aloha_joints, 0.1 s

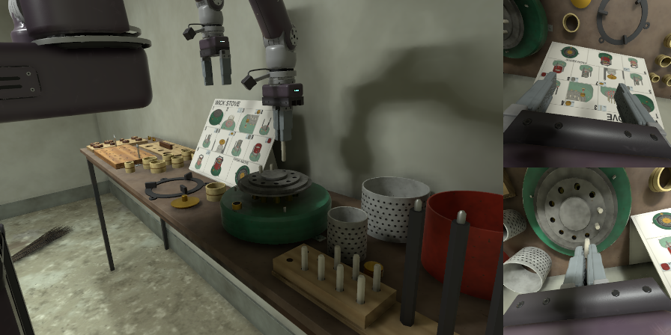R joints -18 33 51 57 0 39 18, 485 -52 203, -1 0 -100, 0 100 0, 9. L joints 7 37 0 101 1 43 -8, 486 240 337, 0 -1 -100, 0 100 -1, 94. Torso joints 880. Base. Camera -36 -625 352, 57 77 -28, 80 -60 -6
[0.124, 0.645, -0.009, 1.758, 0.012, 0.745, -0.133, 1.00, -0.311, 0.585, 0.885, 0.996, 0.001, 0.681, 0.311, 0.09, 0.880, 0.000, 0.000, 0.000]

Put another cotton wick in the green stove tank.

[0.124, 0.646, -0.009, 1.757, 0.012, 0.746, -0.133, 1.00, -0.311, 0.599, 0.886, 0.989, 0.002, 0.674, 0.311, 0.00, 0.880, 0.000, 0.000, 0.000]
